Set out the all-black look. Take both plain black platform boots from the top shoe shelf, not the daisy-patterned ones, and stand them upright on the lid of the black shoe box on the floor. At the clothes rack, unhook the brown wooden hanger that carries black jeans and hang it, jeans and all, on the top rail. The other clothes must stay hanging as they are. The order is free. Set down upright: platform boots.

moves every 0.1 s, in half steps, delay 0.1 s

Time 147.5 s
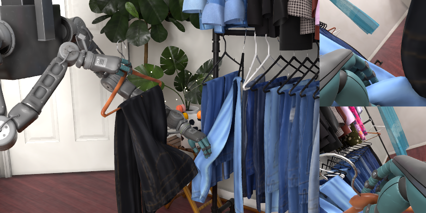C514 R466558635554546571581495441012t514530625i530556625m505558625r490543556e371596565 L545668697543589486447538576037t515481625i524430626m506430626r490460566e440589747

Lt500494500i500506500m500506500
Rt510533486 Lt500494500i500506500m500506500
Lt500493500i500506500m500506500
Lt500493500i500506500m500506500
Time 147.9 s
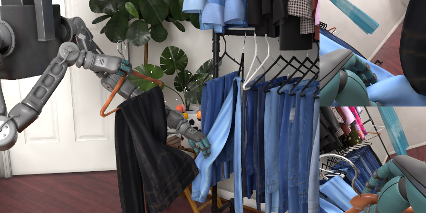C514 R466558635554546571581495441013t513530625i528557625m505558625r490543556e371596565 L545668697543589486447538576023t515476625i524437626m506438626r490460566e440589747

Lt500493499i500506499m500507499
Lt501492499i500507499m500506499
Rt511533486i491480490m500489495 Lt501492499i500507499m500506499
Lt501498500m500505500
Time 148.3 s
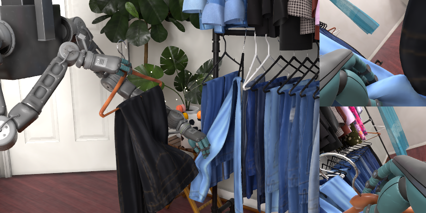C514 R466558635554546571581495441013t514530625i528557625m505558625r490543556e371596564 L545668697543589486447538576014t514472625i524441626m506445625r490460566e440589747

Li499502499m500505500
Lm500506499
Lt502491498i499505499m500503498
Lt503479494i498510497m499507495r500500498
